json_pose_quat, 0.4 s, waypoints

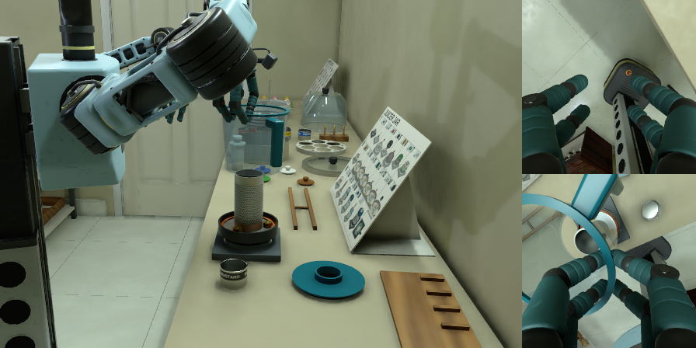R 340 -143 320, 12 8 -99, -74 -66 -14, 0, tips 18 -6 130, 19 7 130, -19 6 130, -19 -6 130. L 289 392 215, 0 0 -100, 47 -88 0, 42, tips 18 29 131, 19 -29 131, -19 -29 131, -19 29 131. Base. Camera 46 -1102 521, 32 90 -31, 94 -33 2
{"right": {"position": [0.340, -0.143, 0.320], "rotation": [0.060, -0.910, 0.410, -0.037], "gripper": 0.000, "thumb": [0.018, -0.006, 0.130], "index": [0.019, 0.007, 0.130], "middle": [-0.019, 0.006, 0.130], "ring": [-0.019, -0.006, 0.130]}, "left": {"position": [0.289, 0.392, 0.215], "rotation": [0.002, 0.970, 0.244, 0.001], "gripper": 0.042, "thumb": [0.018, 0.029, 0.131], "index": [0.019, -0.029, 0.131], "middle": [-0.019, -0.029, 0.131], "ring": [-0.019, 0.029, 0.131]}, "base": [0.000, 0.000, 0.000]}

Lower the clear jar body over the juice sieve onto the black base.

{"right": {"position": [0.338, -0.134, 0.237], "rotation": [0.066, -0.927, 0.367, -0.033], "thumb": [0.019, 0.017, 0.116], "index": [0.019, -0.026, 0.107], "middle": [-0.019, -0.026, 0.107], "ring": [-0.019, 0.026, 0.106]}, "left": {"gripper": 0.043, "middle": [-0.019, -0.030, 0.131]}}
